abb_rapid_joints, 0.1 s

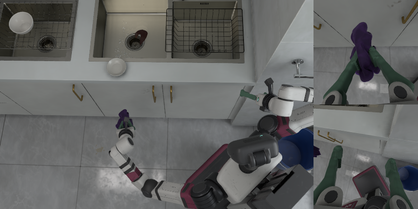R joints 56 140 135 -49 80 93, 237 -250 923, 60 -15 -79, -64 -68 -36, 100. L joints 39 35 75 -125 75 -27, 612 224 653, 59 -38 -71, -53 -85 2, 9. Torso joints 426. Camera 101 352 2344, 27 -18 -95, -68 -73 -5
T_ROB_R: MoveAbsJ [56.3,139.8,134.8,-48.8,79.7,93.0], vmax, fine, tool0;
T_ROB_R: g_MoveTo 100.0;
T_ROB_L: MoveAbsJ [39.0,34.7,74.6,-124.7,75.2,-26.8], vmax, fine, tool0;
T_ROB_L: g_MoveTo 9.0;
Set_torso [426.4];

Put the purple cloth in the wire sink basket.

T_ROB_R: MoveAbsJ [56.4,139.8,134.7,-48.8,79.8,93.0], vmax, fine, tool0;
T_ROB_L: MoveAbsJ [41.6,35.0,80.9,-123.6,77.8,-20.7], vmax, fine, tool0;
T_ROB_L: g_MoveTo 5.4;
